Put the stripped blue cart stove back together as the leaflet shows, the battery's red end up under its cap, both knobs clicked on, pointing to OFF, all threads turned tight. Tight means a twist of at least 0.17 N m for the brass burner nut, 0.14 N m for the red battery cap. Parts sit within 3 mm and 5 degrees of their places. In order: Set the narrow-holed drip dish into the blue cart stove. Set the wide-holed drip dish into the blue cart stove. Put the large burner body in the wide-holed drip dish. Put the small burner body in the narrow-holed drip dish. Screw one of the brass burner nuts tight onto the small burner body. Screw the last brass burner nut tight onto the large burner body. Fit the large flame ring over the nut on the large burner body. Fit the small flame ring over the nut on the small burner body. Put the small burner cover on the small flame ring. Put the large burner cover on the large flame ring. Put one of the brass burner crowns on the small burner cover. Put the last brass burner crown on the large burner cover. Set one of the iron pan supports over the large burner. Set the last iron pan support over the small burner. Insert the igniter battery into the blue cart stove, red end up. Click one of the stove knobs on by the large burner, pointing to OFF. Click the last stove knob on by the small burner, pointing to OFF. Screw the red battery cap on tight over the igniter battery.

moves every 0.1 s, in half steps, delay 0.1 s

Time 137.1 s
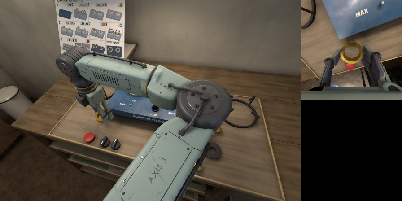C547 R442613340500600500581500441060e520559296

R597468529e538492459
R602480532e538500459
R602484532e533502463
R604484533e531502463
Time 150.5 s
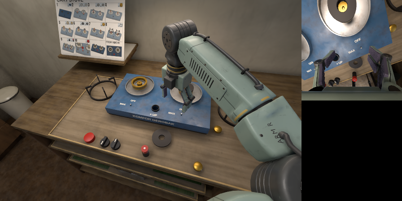C547 R513604342501600501573500432091e546558259

R445544410499506502500
R455564428
R471580452497504503500e510536472
R484578474
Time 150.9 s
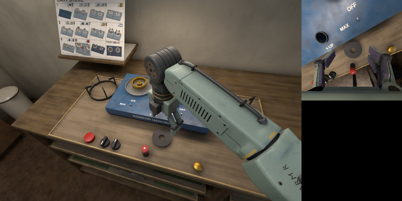C547 R502613324501600501571500429091e550563247

R493558490
R498530499500500500500
R500512500
hold
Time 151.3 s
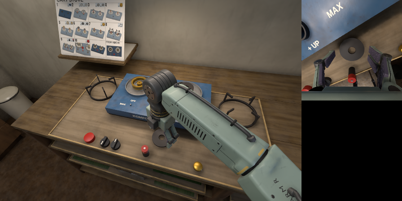C547 R500625321500600500570500428091e550569246

hold
hold
R500510500500500500497
R500518500
R500524500
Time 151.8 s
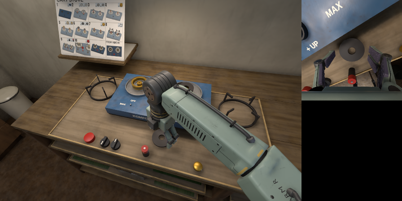C547 R500626321500600500570500428091e550569246

R500522500
R500514500
hold
hold
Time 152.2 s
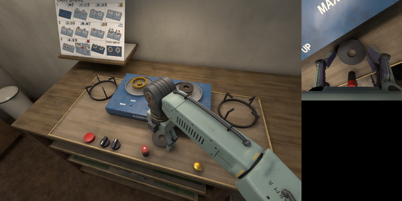C547 R500630321500600500570500428088e551572246

R500500500500500500479
hold
hold
hold
hold
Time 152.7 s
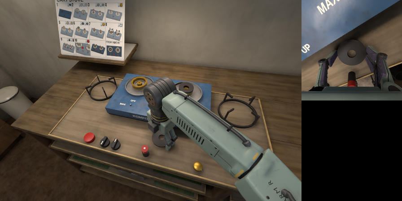C547 R500630321500600500570500428077e551572246

hold
hold
hold
R500496500
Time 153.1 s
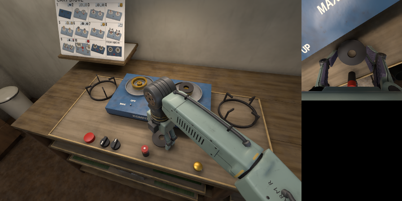C547 R500630321500600500570500428076e551572246

R500486500
R500470500
R499442502500504500500e497464505
R496414507500508500500e495450510
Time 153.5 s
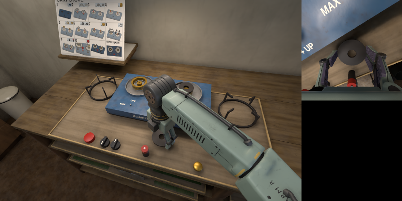C547 R500628321500600500570500428076e551571246

R490404528500512500500e487444533
R480412552500516500500e480450556
R472436578498520501500e471460582
R462458595500526500500e462468595
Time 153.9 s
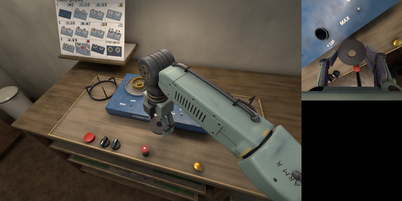C547 R498610326500600500563500423076e548560252

R459476605500530500500e455476600
R460486608502532499500e448480597
R460488608502530499500e445486592
R459490607504528499500e439486588
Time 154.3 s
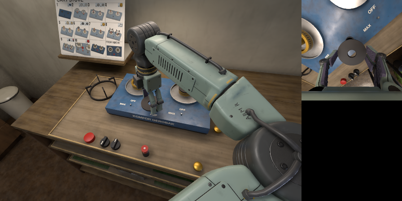C547 R490604346499600499547499412076e539555272

R459490607504524499500
R461492606502520499500
R464496601502516499500
R467504590502512499500e428502564
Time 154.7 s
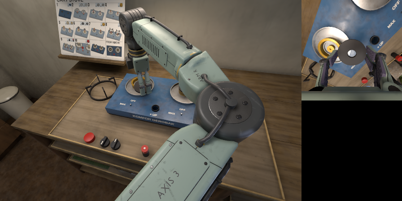C547 R481601369499600499530499405076e524553291

R477512561503508497500
R488516535
R498512515
hold
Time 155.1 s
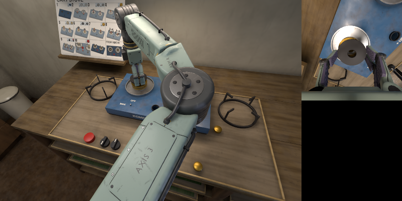C547 R476603382500600499524499403076e513554301

hold
hold
R501506502
R501512502
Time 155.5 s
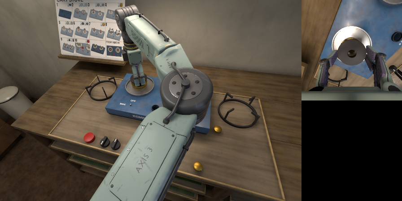C547 R476604383500600500524500403076e513555301

R500518500
R500518500
R500514500
R500508500
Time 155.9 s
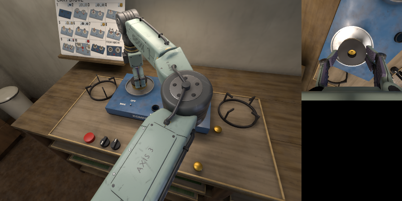C547 R476607383501600500524500403076e513556301

R500504500
hold
hold
R500502500500500500511
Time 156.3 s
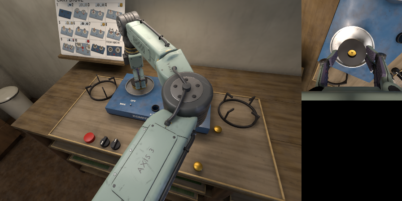C547 R476608383500600500524500403076e513557301

hold
hold
hold
hold
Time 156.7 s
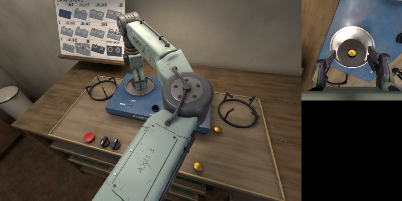C547 R476609383500600500524500403088e513557301

hold
R500492500
R500480500
R506468494500500500460
R523460485500500500460e514474483
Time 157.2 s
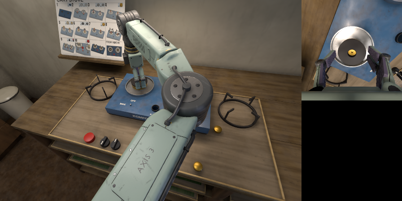C547 R476607383500600500524500403087e513557301

R547464469500500500460e536476466
R569478454500500500462e556486449
R586494440e570498435
R590502439e567500431
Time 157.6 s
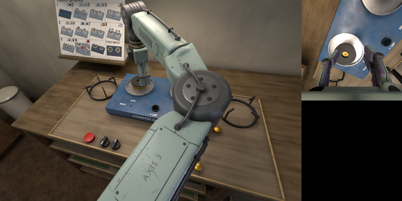C547 R485600377500600500524500403065e520553295

R591504436e564504428
R589506437498500501500e557502426
R593506436
R591506436
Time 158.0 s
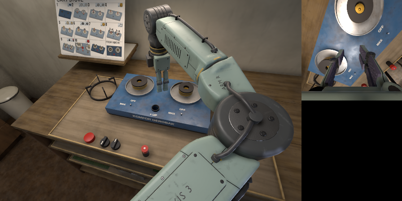C547 R504601364500600501524501403043e534553280

R591508436e542508426
R590508439e536504426
R590506439e530504428
R589506437e527510431
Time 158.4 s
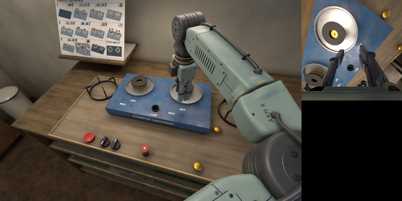C547 R523602351500600500525500403043e543554264

R593506436e524508428
R591508436e520508429
R586520440e517514438
R581538444e515524439
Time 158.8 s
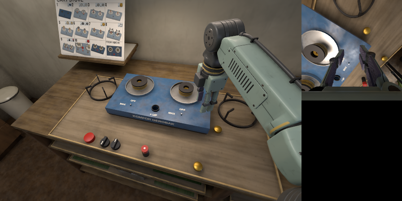C547 R542604338500600500525500403043e548556249

R568558454e513532452
R543572470e510540470
R522572483e506534479
R508554493
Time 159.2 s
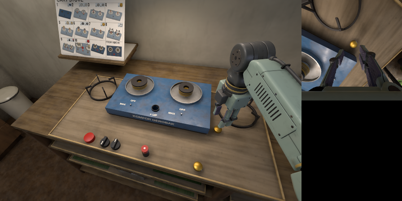C547 R555614329500600500525500403043e551563239

R502528499
R498512501
hold
hold
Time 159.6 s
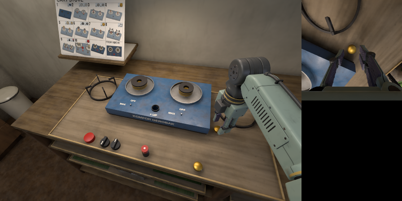C547 R556622328500600500525500403043e551566238

hold
hold
R501512502500500500496
R499526502
R498534501
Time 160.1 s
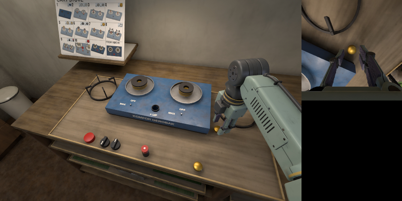C547 R556624328500600500524500403040e551567238

R498532501
R500518500
hold
hold
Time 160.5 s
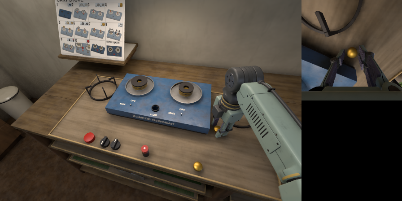C547 R556629328500600500525500403039e552570238

R500500500500500500479
hold
hold
hold
hold
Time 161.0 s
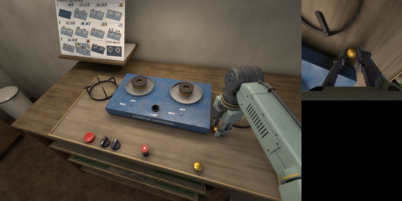C547 R556629328500600500525500403029e552570238

hold
hold
hold
R500498500
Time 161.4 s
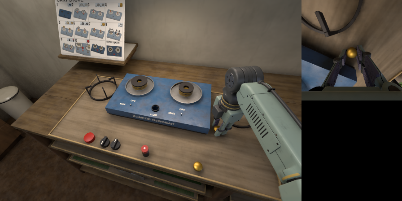C547 R556629328500600500525500403028e552570238

R500490500
R500474500
R499450502e497468505
R494430508e495456512
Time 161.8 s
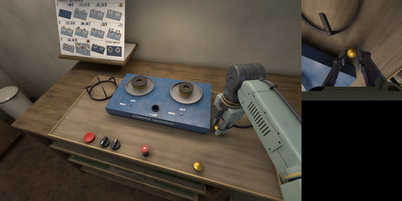C547 R556625328500600500524500403028e552569238

R482420524
R471420542
R460434560
R449450574e479470575
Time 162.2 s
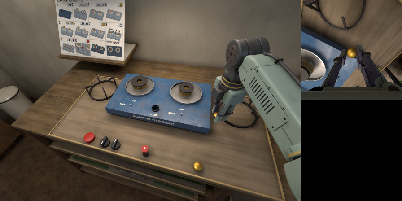C547 R552609334500600500524500403028e550561243

R445466580e475474581
R442470585e469480585
R446476582e466486581
R446478582e462488581
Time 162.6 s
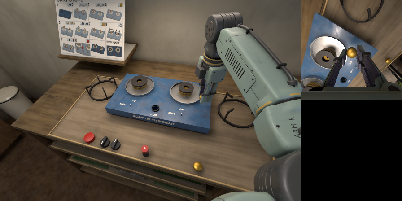C547 R540602351500600499525499403028e545556260

R448484577e460492575
R453492567e462496566
R468502547
R483510526
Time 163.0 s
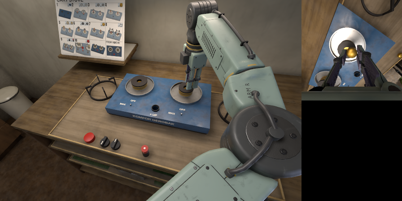C547 R530599366500600499525499403028e536554276

R495508510
hold
hold
hold
R500506500
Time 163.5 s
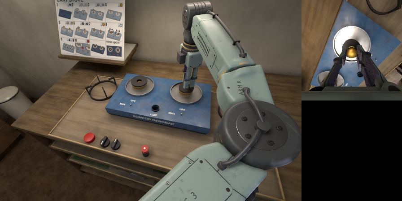C547 R529601368500600500524500403028e535555279

R500514500
R498518501
R498518501
R500516500
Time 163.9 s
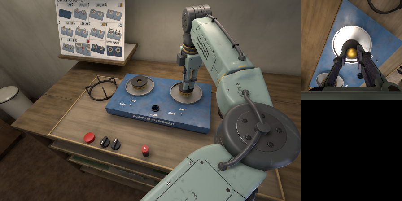C547 R529603368500600500525500403028e535556279

R502512499
R500506500
hold
hold
R500502500500500500512
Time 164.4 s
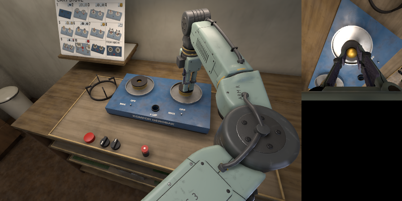C547 R529605368500600500524500403028e535558279

hold
hold
hold
hold
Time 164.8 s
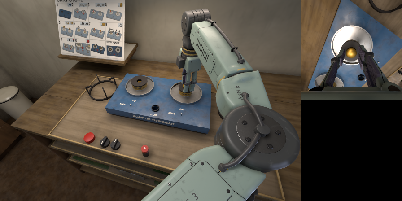C547 R529605368500600500525500403040e535558279

hold
R500496500
R500484500
R500470492500500500503
R499462477e507476481
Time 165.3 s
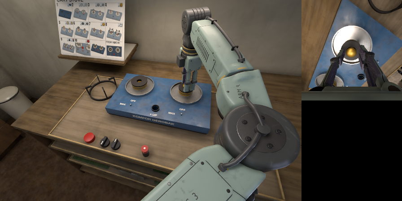C547 R529603368500600500525500403040e535557279

R500472454e522478456
R502490426e537490430
R503510407e546504411
R501524399e544512405
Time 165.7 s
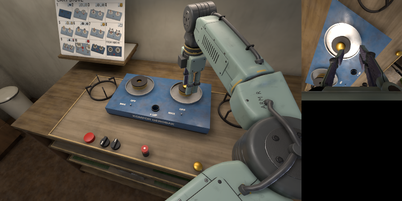C547 R529599356501600500524500403043e539553270

R501530399e538514405
R500532398e532520407
R501530399e526518406
R500532398e520518402
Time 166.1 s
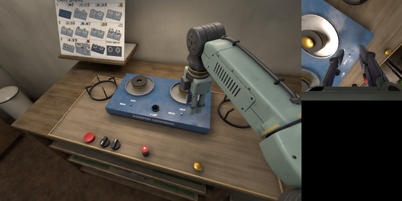C547 R529605336501600501524500403043e548556250

R501532399e514520404
R501532399e508520403
R502532399e502518399
R502532397
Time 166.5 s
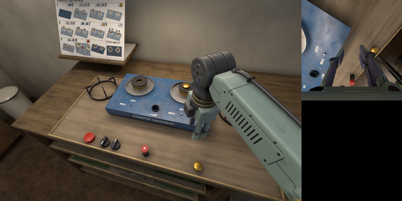C547 R529611315501600501524500403043e551560230

R500534404
R499536416
R501536435
R501528462
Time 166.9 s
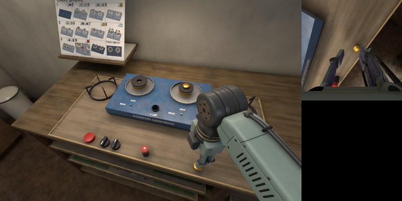C547 R530618296500600501524501403043e550565210

R501520483
hold
R500502500
R500500500
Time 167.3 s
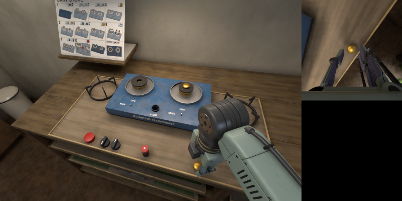C547 R530622293500600500525500403043e549568204

hold
R500508500500500500496e499496498
R500520500
R500530500
R500532500
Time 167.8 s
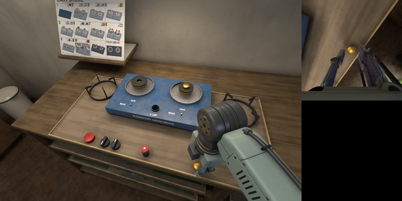C547 R530625293500600500525500403039e549568204

R500526500
hold
hold
hold
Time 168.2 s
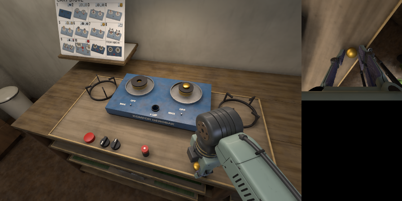C547 R530629293500600500525500403039e549571204

R500500500500500500479
hold
hold
hold
hold
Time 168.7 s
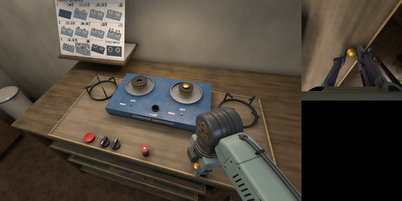C547 R530629293500600500525500403029e549571204

hold
hold
hold
R500494500
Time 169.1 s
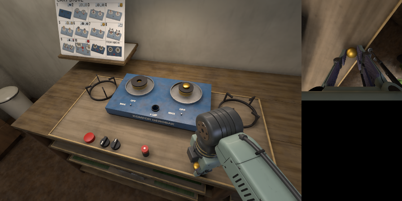C547 R530629293500600500525500403028e549571204

R500482500
R495464510
R485446526
R471442549e511460564
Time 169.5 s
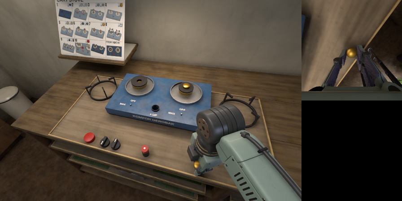C547 R529625293500600500524500403028e549569205

R459450571e512458588
R449464587e511468605
R446474590e506478607
R445476592e499482611
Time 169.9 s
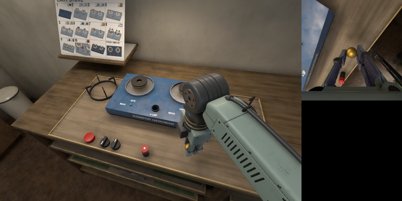C547 R522615306500600499525499403028e551562222

R447478592e491482607
R447480592e484480605
R447480592e477482603
R447480592e470482601
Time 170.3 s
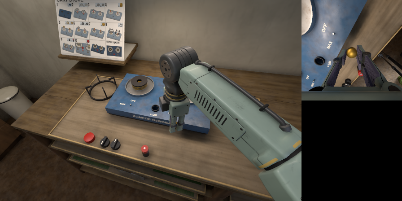C547 R510610325500600499524499403028e549558245

R447478592
R446478590
R445478592e453488594
R447480592e448486589
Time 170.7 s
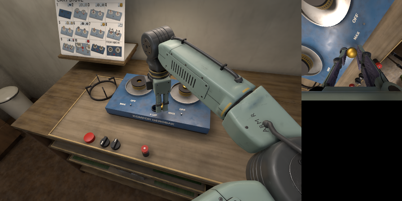C547 R499606344500600499525499403028e542555266

R447478594e441488587
R447480592e436492584
R448480591e430492580
R448482591e425494577
